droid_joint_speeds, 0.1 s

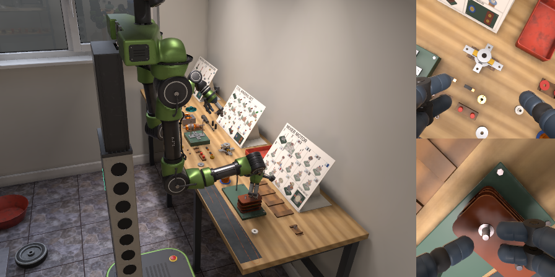R joints 3 -6 105 36 -74 124, 478 -160 90, 4 4 -100, -62 -78 -6, 19, tips 0 -19 129, 12 18 130, -12 18 130. L joints 31 0 131 47 -105 99, 476 366 284, 40 13 -91, 41 -91 6, 67, tips 0 42 145, 12 -42 146, -12 -41 147. Torso joints 699. Base. Camera -198 -1322 1074, 31 83 -47, 94 -34 3

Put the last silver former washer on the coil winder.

[0.03, 0.16, -0.08, -0.39, 0.05, 0.53, 0.81, 0.000, 0.000, 0.000, 0.000, 0.000, 0.000, 0.000, 0.000, 0.000, 0.00, 0.00, 0.00, 0.00, 0.00, 0.00, 0.47, 0.000, 0.000, 0.000, 0.000, 0.000, 0.000, 0.000, 0.000, 0.000, 0.000, 0.000, 0.000, 0.00]
